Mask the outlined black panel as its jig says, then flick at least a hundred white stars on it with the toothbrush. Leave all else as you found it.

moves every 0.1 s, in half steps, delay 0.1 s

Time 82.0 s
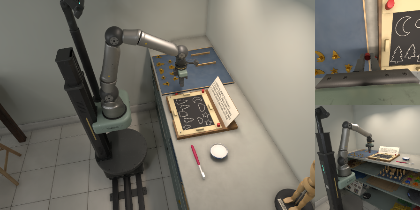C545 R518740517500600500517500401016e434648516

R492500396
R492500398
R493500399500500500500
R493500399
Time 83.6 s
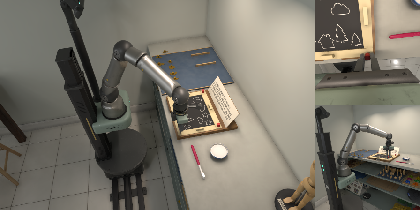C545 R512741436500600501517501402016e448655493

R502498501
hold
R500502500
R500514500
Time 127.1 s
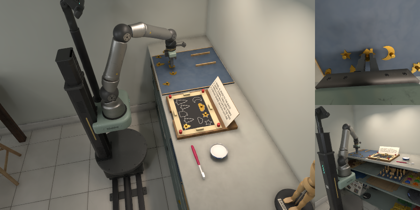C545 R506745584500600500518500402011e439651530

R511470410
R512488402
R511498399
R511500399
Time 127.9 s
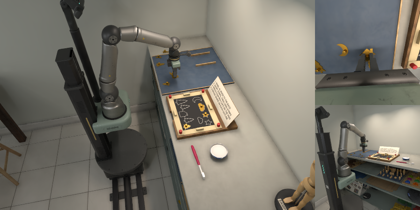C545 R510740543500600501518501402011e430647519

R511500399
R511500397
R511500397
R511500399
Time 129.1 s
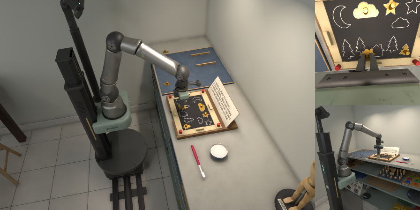C545 R517741476500600501518501402011e438650505

R502520484
hold
hold
hold
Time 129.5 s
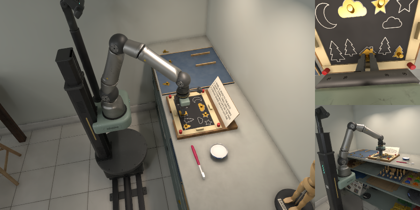C545 R518745471500600500518500402011e441651503

R500500500
R500504500
R500512500
R500514500
hold
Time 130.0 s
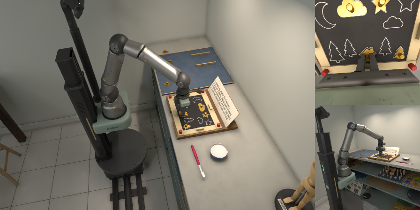C545 R518747471500600500518500402011e442651503

hold
hold
R500500500500500500521
hold
hold
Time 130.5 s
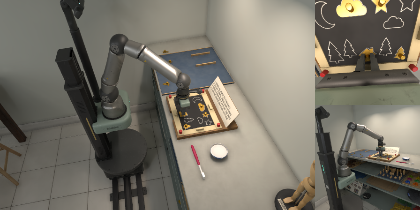C545 R518748471500600500518500402029e442651503

hold
R500490504
R499468513
R497456537
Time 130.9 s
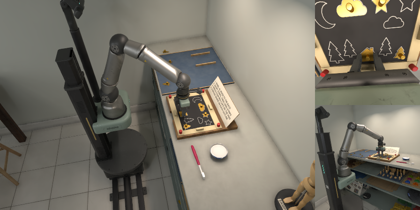C545 R518747471500600500517500402032e442651503

R491460569
R489474590
R488488600
R488498605
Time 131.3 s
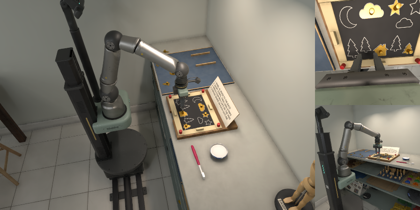C545 R516738485500600500518500402032e434648508

R488498605
R489500603
R489500603
R488500605
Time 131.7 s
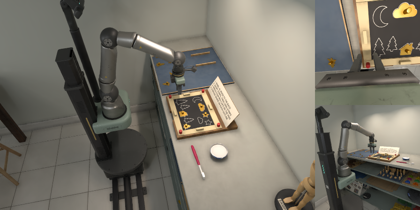C545 R513738511500600500517500402032e429647514

R487500606
R488500605500500500500
R489500603
R489500603
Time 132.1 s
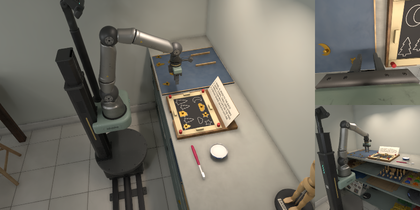C545 R511738532500600500517500402032e428646517

R488500605
R488500605
R489500603
R488500605
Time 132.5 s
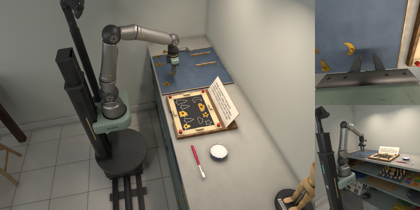C545 R508738558500600499517499402032e432648523

R488502605
R489500603
R489500603
R489506603
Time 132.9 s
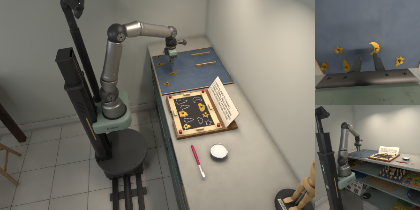C545 R506738578500600499517499402032e436650528

R490516599
R491524580
R493534551
R498530523
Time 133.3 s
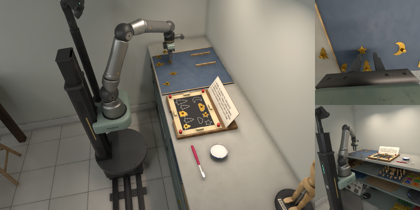C545 R503742601500600500517500402032e444656539

R500514506
R500502500
hold
hold
R501510498
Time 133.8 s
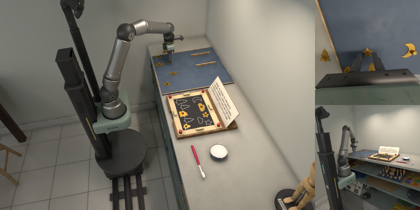C545 R503745603500600500517500402032e445656540

R501522498
R502528501
R500524500
R500514500
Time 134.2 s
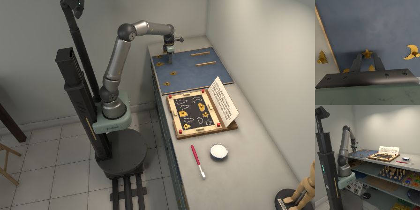C545 R503750603500600500517500402032e446657541

R500504500
hold
hold
R500500500500500500468
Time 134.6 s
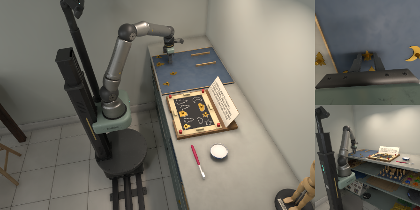C545 R503751602500600500517500402032e447657541

hold
hold
hold
R500496500
R502476494
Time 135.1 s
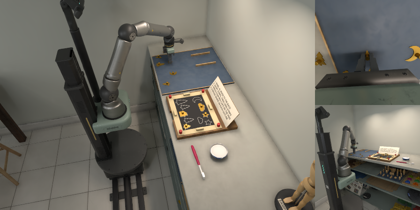C545 R503751602500600500517500402011e446657541

R506456483
R515450454
R523456428
R528472410
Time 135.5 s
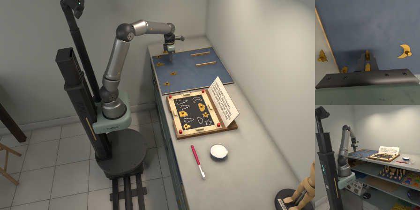C545 R505743597500600500518500402011e444655537

R531490403
R532498399
R532500399
R531500401
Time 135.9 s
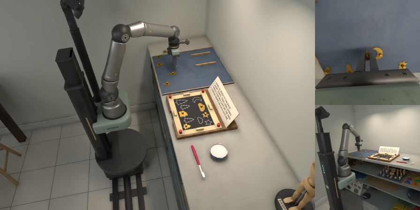C545 R511739576500600500517500402011e440651529

R532500399
R532500399
R531500401
R532500399
